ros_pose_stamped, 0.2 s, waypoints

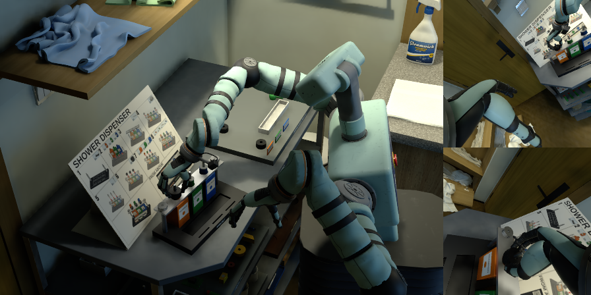R 557 101 129, 0 0 -100, 91 41 0, 26, tips 12 20 104, 21 58 105, 6 59 105. L 301 383 315, 0 0 -100, -100 0 0, 81, tips 13 10 103, 18 -89 104, 3 -90 105. Base. Camera 204 1410 1329, 13 -78 -61, -99 -15 -2
right_pose: {position: {x: 0.5569, y: 0.1010, z: 0.1290}, orientation: {x: 0.544, y: 0.839, z: -0.002, w: 0.001}}
right_gripper: {position: 0.0257}
right_thumb: {thumb_x: 0.0116, thumb_y: 0.0203, thumb_z: 0.1038}
right_index: {index_x: 0.0205, index_y: 0.0580, index_z: 0.1047}
right_middle: {middle_x: 0.0057, middle_y: 0.0592, middle_z: 0.1049}
left_pose: {position: {x: 0.3013, y: 0.3834, z: 0.3149}, orientation: {x: 0.707, y: -0.707, z: -0.001, w: 0.001}}
left_gripper: {position: 0.0806}
left_thumb: {thumb_x: 0.0127, thumb_y: 0.0103, thumb_z: 0.1033}
left_index: {index_x: 0.0178, index_y: -0.0890, index_z: 0.1043}
left_middle: {middle_x: 0.0034, middle_y: -0.0895, middle_z: 0.1052}
base: {forward: 0.0000, left: 0.0000, turn_left: 0.000}

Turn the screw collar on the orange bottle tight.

right_pose: {position: {x: 0.5568, y: 0.1015, z: 0.1286}, orientation: {x: 0.629, y: 0.777, z: -0.003, w: 0.001}}
right_gripper: {position: 0.0107}
right_thumb: {thumb_x: 0.0160, thumb_y: 0.0447, thumb_z: 0.0958}
right_index: {index_x: 0.0184, index_y: 0.0472, index_z: 0.1019}
right_middle: {middle_x: 0.0049, middle_y: 0.0455, middle_z: 0.1003}
left_pose: {position: {x: 0.3014, y: 0.3841, z: 0.3147}, orientation: {x: 0.707, y: -0.707, z: -0.001, w: 0.001}}
